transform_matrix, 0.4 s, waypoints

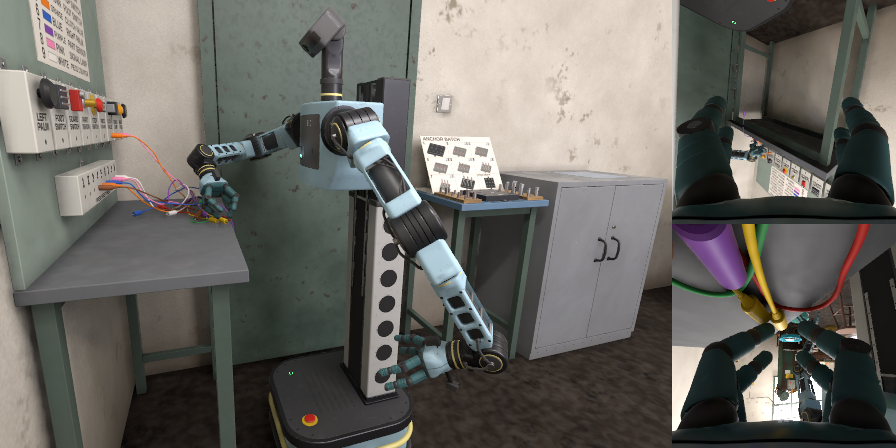R 342 -109 856, -25 69 -68, -93 -37 -3, 22, tips 17 -17 130, 19 21 131, -19 21 131, -19 -21 131. L 0 365 574, 64 -67 -39, 68 72 -12, 112, tips 19 66 131, 19 -66 131, -19 -66 131, -19 66 131. Base. Camera 420 1070 1101, -34 -91 -24, -94 34 2
right matrix: 0.273 -0.928 -0.254 0.342 -0.621 -0.372 0.690 -0.109 -0.735 -0.031 -0.678 0.856; gripper: 0.022; thumb: 0.017 -0.017 0.130; index: 0.019 0.021 0.131; middle: -0.019 0.021 0.131; ring: -0.019 -0.021 0.131
left matrix: -0.360 0.680 0.639 0.000 0.185 0.723 -0.665 0.365 -0.914 -0.122 -0.386 0.574; gripper: 0.112; thumb: 0.019 0.066 0.131; index: 0.019 -0.066 0.131; middle: -0.019 -0.066 0.131; ring: -0.019 0.066 0.131
base: 0.000 0.000 0.000

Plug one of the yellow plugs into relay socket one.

right matrix: 0.254 -0.929 -0.271 0.344 -0.626 -0.371 0.686 -0.107 -0.738 -0.005 -0.675 0.853; gripper: 0.042; thumb: 0.024 -0.038 0.134; middle: -0.019 0.022 0.131; ring: -0.019 -0.020 0.131
left matrix: -0.364 0.679 0.637 0.001 0.185 0.723 -0.665 0.365 -0.913 -0.124 -0.389 0.575
